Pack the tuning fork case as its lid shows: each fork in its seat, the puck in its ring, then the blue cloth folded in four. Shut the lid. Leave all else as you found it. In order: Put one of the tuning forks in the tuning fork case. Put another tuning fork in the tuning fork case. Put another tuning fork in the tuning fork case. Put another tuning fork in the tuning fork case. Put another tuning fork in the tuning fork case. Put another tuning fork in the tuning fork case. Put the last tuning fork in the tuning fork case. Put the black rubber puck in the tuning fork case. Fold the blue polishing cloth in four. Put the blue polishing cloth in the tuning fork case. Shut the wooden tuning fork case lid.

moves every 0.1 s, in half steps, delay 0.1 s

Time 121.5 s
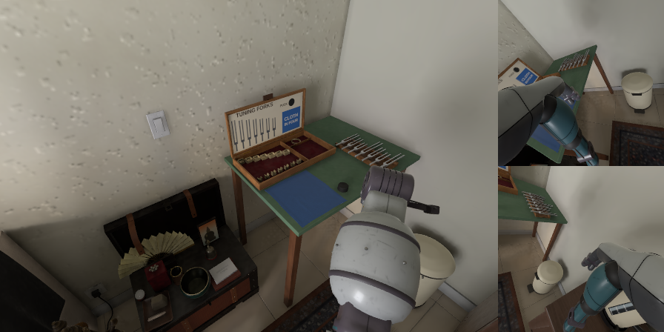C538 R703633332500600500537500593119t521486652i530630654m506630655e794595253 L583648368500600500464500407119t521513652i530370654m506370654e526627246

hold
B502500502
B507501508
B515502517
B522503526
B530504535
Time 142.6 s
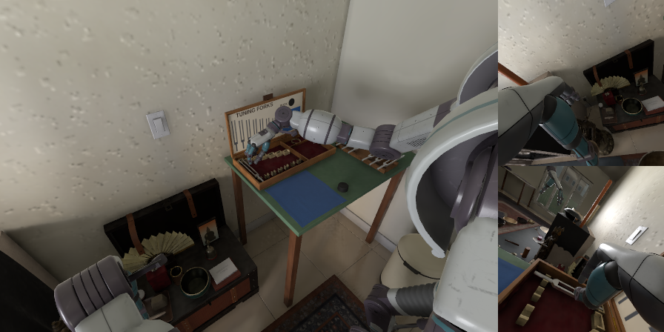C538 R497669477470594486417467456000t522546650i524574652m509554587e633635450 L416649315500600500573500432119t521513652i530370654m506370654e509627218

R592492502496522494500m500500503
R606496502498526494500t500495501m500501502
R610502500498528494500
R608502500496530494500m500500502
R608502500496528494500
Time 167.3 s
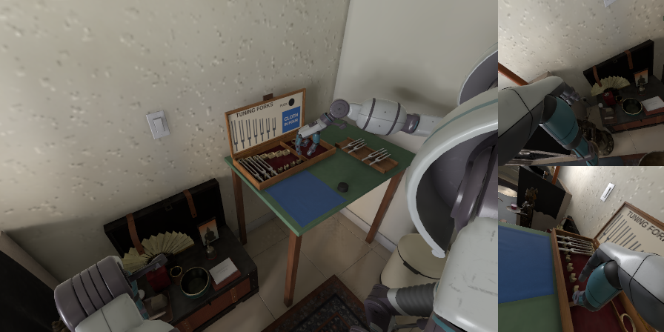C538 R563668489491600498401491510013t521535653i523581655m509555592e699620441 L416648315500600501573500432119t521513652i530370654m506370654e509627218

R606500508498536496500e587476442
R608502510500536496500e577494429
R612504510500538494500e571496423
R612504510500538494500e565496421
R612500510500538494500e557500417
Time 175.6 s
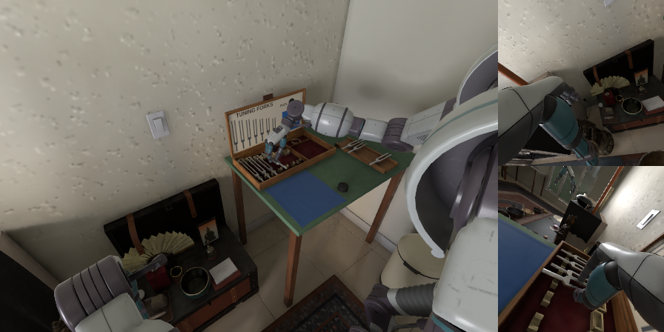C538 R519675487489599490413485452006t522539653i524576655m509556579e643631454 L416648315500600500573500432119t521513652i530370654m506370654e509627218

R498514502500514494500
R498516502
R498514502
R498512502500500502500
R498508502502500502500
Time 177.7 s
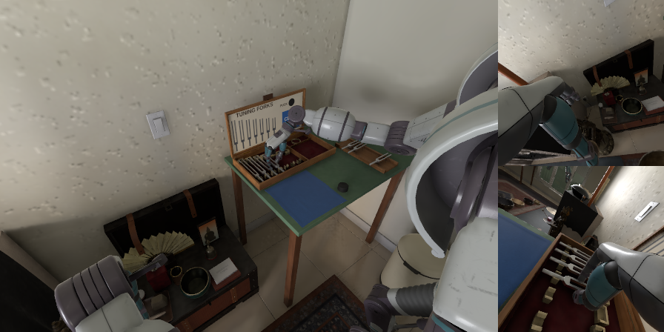C538 R519681488488599494410487458011t522536653i524578655m509556579e645633452 L416648316500600500573500432119t521513652i530370654m506370654e509627218

Ri500503500
hold
hold
Ri499503500
hold
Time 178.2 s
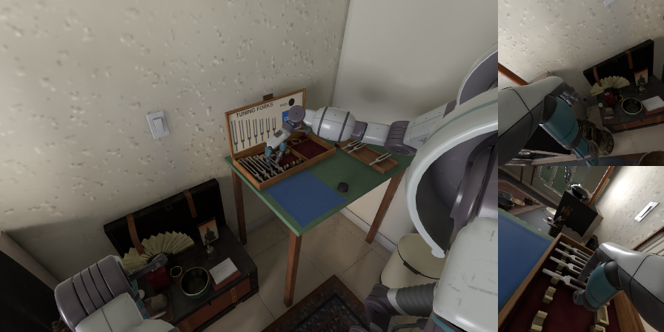C538 R519681488488599494410487458011t522536653i524579654m509556579e645633452 L416648316500600500573500432119t521513652i530370654m506370654e509627218

R500494500i499504501
R502476502i500504501
R504460502
R508448504500502500500i500501500m500500501
R520450506500506500500i500499500m500499506
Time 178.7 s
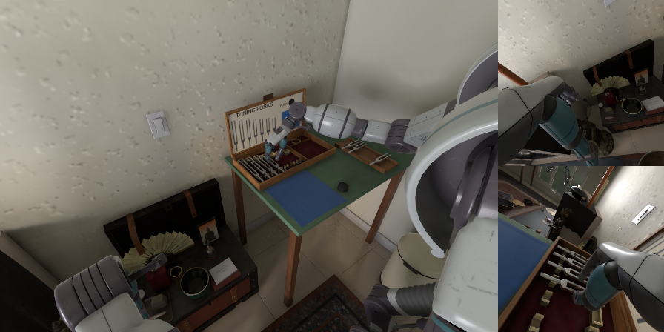C538 R520673488488599495410487458013t522536653i524583655m509556579e647631454 L416648315500600500573500432119t521513652i530370654m506370654e509627218

R544466515498516498500t500499500m500498509
R570486521498526498500m500498509
R590496526498534498500i499499500m499500507
R599498530498538496500m499500505
R599500530498538496500
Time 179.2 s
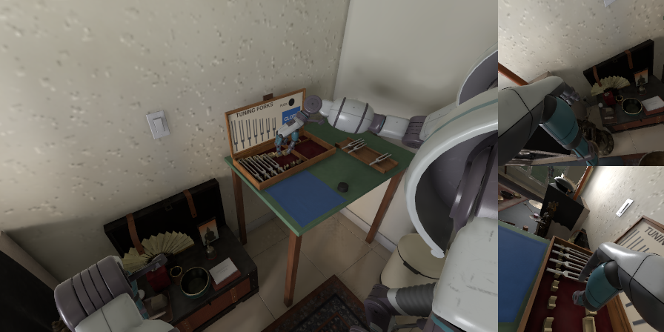C538 R539668494489599496402489482012t522535653i523581655m508554591e668627452 L416648316500600501573500432119t521513652i530370654m506370654e509627218

R597502530500538496500m500500502
R599502530500538496500
R599502530498538496500
R599502530498538496500
R599502530500536496500
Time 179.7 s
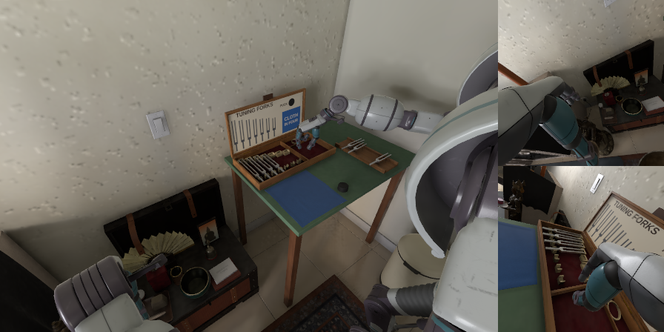C538 R565668502492600498402492517012t522535653i523581655m508554593e694620446 L416648315500600501573500432119t521513652i530370654m506370654e509627218

R599500532500536496500
R599500530500538496500
R599502530500538496500e565476461
R599502530498538496500e555486457
R597502530498538496500
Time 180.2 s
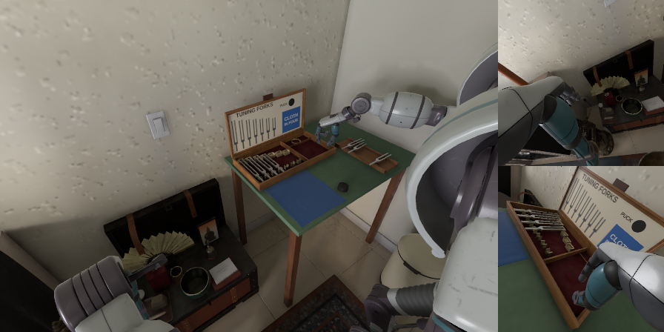C538 R592668511494600500414495550012t522535653i523581655m508554593e713612437 L416648315500600501573500432119t521513652i530370654m506370654e509627218

R599502532500538494500
R599502532500538494500
R599502530500538494500
R597502530500538494500
R589504528500536494500
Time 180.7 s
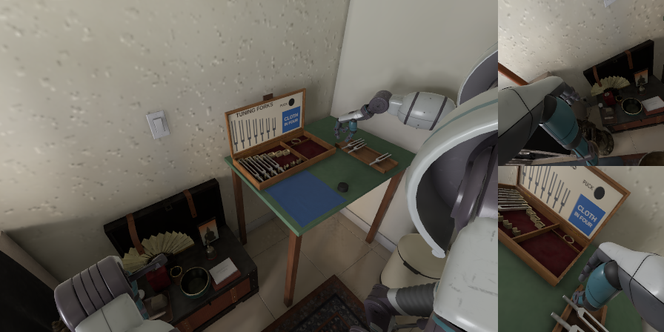C538 R618668519497600501436497577012t522535653i523581655m508554593e723612424 L416648315500600501573500432119t521513652i530370654m506370654e509627218

R574506523498530494500
R554512517498522496500
R532524511500512496500
R514526506
R504516502500502498500
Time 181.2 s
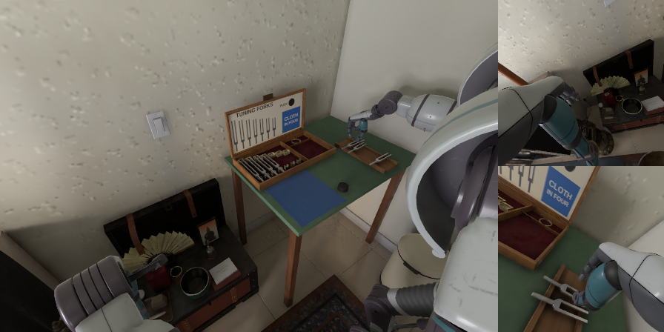C538 R631672523500600500450500586012t522535653i523581655m508554593e724615418 L416648315500600500573500432119t521513652i530370654m506370654e509627218

hold
hold
hold
R498512498502504500500
R498522498502506500500
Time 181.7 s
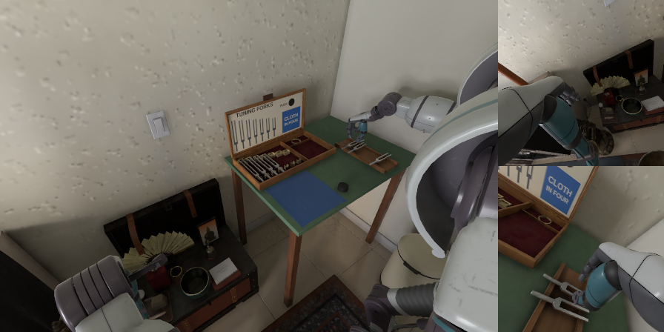C538 R630674523500600500451500587012t522535653i523581655m508554593e724616418 L416648315500600500573500432119t521513652i530370654m506370654e509627218

R498524500
R500518502
R500514500
R500510500
R496504504
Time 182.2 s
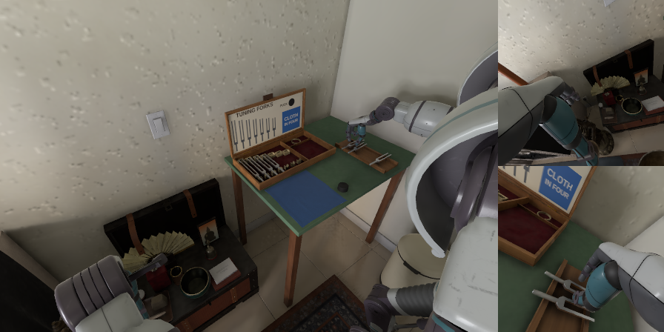C538 R630678523500600501452499588012t522535653i523581655m508554593e722619417 L416648316500600500573500432119t521513652i530370654m506370654e509627218

R494502508
R494500510
R496500510
R498502504
R502504496
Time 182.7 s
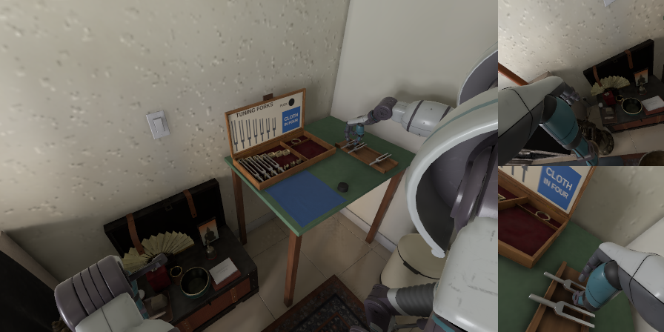C538 R629678525500600501453499588012t522535653i523581655m508554593e721619419 L416648316500600500573500432119t521513652i530370654m506370654e509627218

R502506494t500500501
R502508496
R500508498
R500508500
Rt500500499
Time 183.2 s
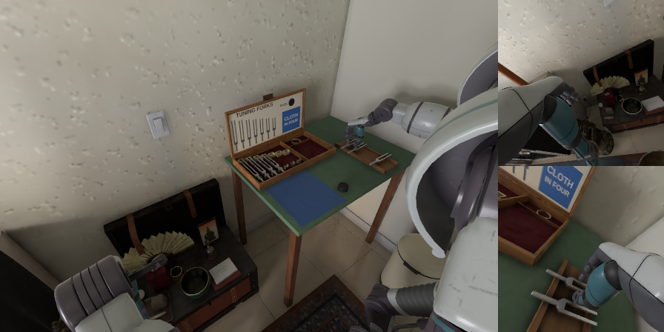C538 R629680524500600501453499588013t521535654i523581655m508554593e721620418 L416648315500600500573500432119t521513652i530370654m506370654e509627218

hold
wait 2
Rt500501500i500498500
Rt500504500i501495500
Ri501495500
Rt500504500i501495500
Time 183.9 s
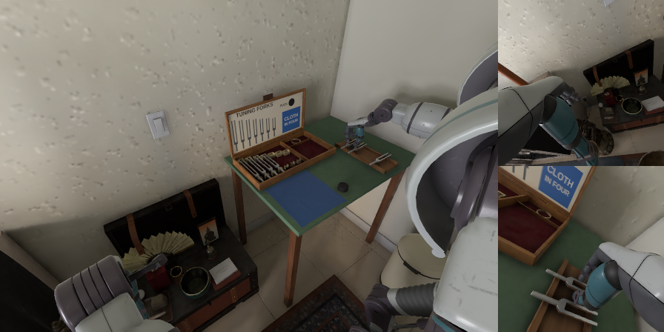C538 R629680524500600501452499588008t522537653i524578655m508554593e721620418 L416648316500600500573500432119t521513652i530370654m506370654e509627218

Rt500499500i500499500
Rt500505499i500493498m500500499
Rt501512497i502487496m500499496
Rt501516495i502484494
R500496500i502486495m500500496
R500476500t502517495i503485495m500500496
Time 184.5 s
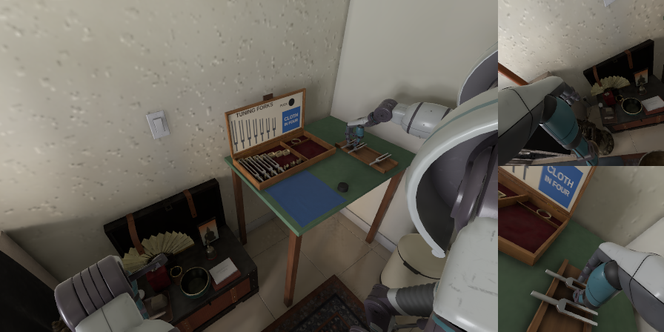C538 R629680524500600501452499588006t521538653i524575654m508553589e721620418 L416648316500600500573500432119t521513652i530370654m506370654e509627218

R496454498t502516496m500500496
R482446492500492500500m500500496
R466452487500484502500m500500496
R446470481500474502500
R430488475498466504500m500500496
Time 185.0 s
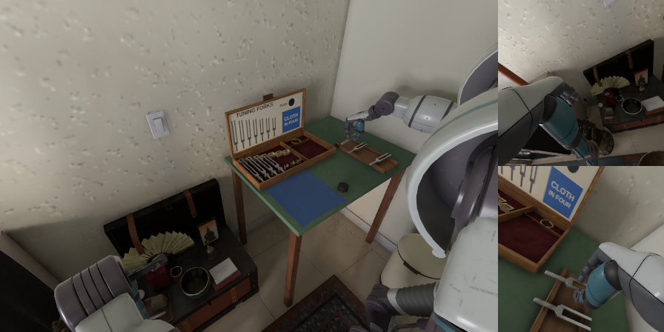C538 R624669522499600501446498584005t521539653i525575655m508554583e723614422 L416648315500600500573500432119t521513652i530370654m506370654e509627218

R420498473498462504500
R417500471500462506500
R415500472500462506500m500502498
R417500469500460506500
R417500469498460506500
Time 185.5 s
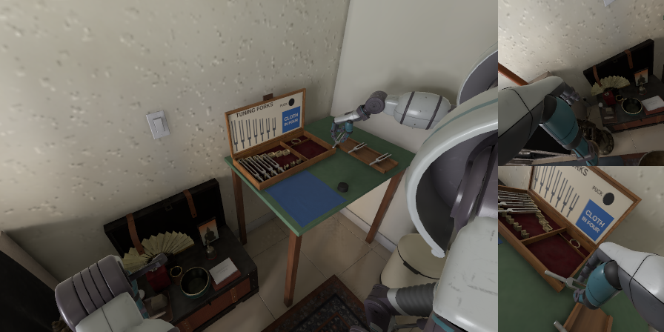C538 R603669515496600500421497561006t521539653i525575655m509555579e718609434 L416648315500600500573500432119t521513652i530370654m506370654e509627218

R417500471498462506500e459504541
R415500472498462506500e451516537
R415500472500460506500e447522533
R415500472500460506500
R415498472498462506500
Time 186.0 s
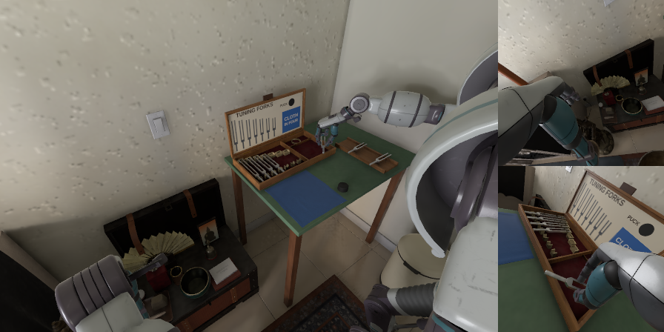C538 R581669507493600498404494529006t521539653i525575655m509556579e704613444 L416648316500600500573500432119t521513652i530370654m506370654e509627218

R415500472498462506500t503516495i501485495
R415500472500460506500
R417500471500462506500
R417498471500462506500
R417500469500462504500
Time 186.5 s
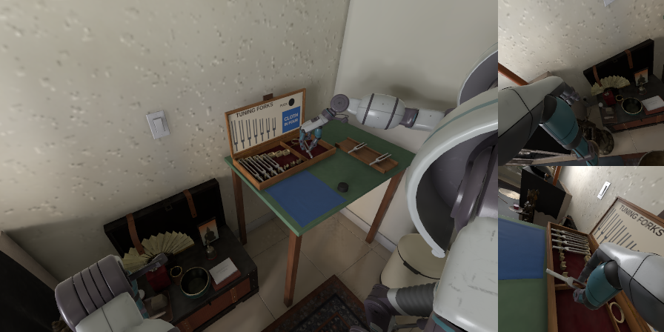C538 R558669499489599495401489493006t522539653i524576654m509556578e684621450 L416648316500600500573500432119t521513652i530370654m506370654e509627218

R415498472500462504500
R415498472500462504500
R420500473500462504500
R428508479498468504500
R440516487498474502500
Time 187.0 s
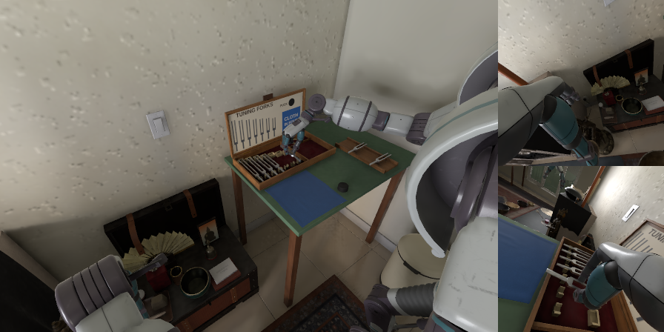C538 R537669491488599491410486459006t522539653i524576654m509556578e659627455 L416648316500600500573500432119t521513652i530370654m506370654e509627218

R460526497500484502500
R478526504500494500500
R492518504
hold
R500500500
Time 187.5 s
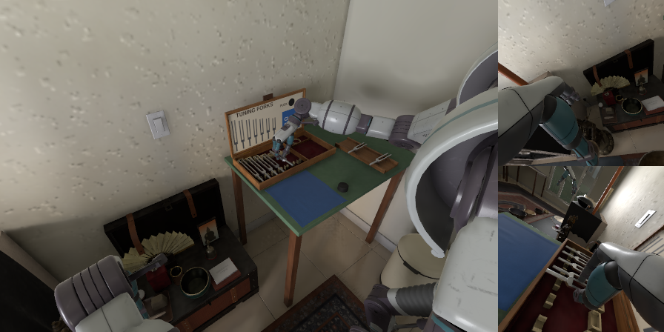C538 R529675491489599489414484451006t522539653i524576654m509556578e650628455 L416648316500600500573500432119t521513652i530370654m506370654e509627218

hold
R500502500
R500506502502504500500
R498514502502506498500
R498516500500506498500
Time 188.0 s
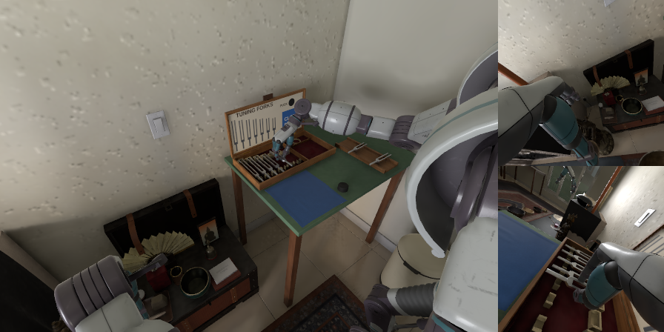C538 R529676491489599490413486453006t522539653i524576654m509556578e650629455 L416648316500600500573500432119t521513652i530370654m506370654e509627218

R498516500
R500514502
R498512504502500500500
R498510504504500502500
R500506500506500504500
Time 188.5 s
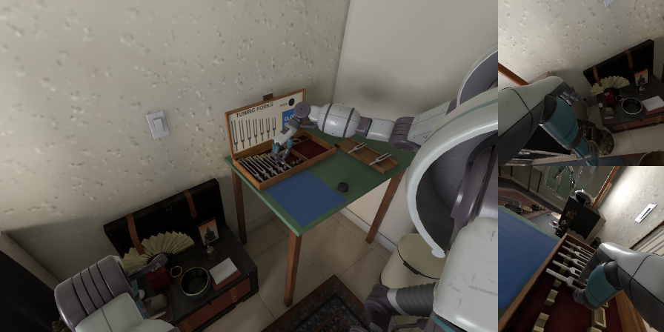C538 R528680492489599491412486454006t522539653i524576654m509556578e650630454 L416648316500600500573500432119t521513652i530370654m506370654e509627218

R502506498506500504500
R502506498504500504500
R500502500502500502500
hold
hold
